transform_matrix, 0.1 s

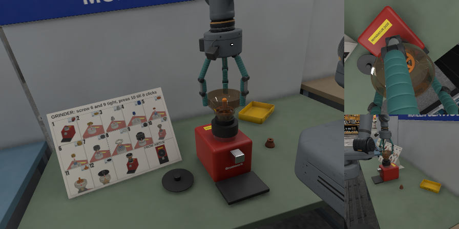R 422 186 274, 0 -1 -100, -1 -100 1, 107. Base. Camera -139 465 542, 88 -18 -44, -25 -96 -12
matrix: 1.000 -0.009 -0.003 0.422 -0.009 -1.000 -0.008 0.186 -0.003 0.008 -1.000 0.274; gripper: 0.107
base: 0.000 0.000 0.000

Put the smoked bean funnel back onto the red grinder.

matrix: 1.000 -0.010 -0.002 0.422 -0.010 -1.000 -0.008 0.186 -0.002 0.008 -1.000 0.274; gripper: 0.123
